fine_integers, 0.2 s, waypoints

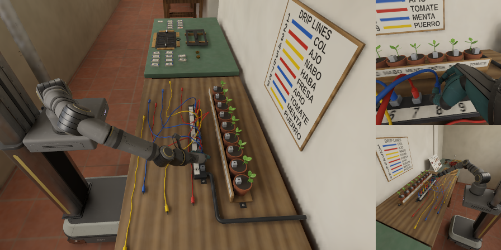R 641 -149 872, 31 68 -67, 91 -42 -2, 2, tips 15 29 90, 15 49 92, 6 38 53. Base. Camera 547 -718 1613, 4 71 -70, 100 -6 0
64115,-14906,87238,-21281,-13418,-9406,248,1522,2858,9033,1517,4921,9161,571,3811,5277,0,0,0

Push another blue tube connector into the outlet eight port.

64038,-14907,87084,-21280,-13411,-9393,0,1722,4258,8233,1817,3521,8261,573,3813,5268,2,-25,-1
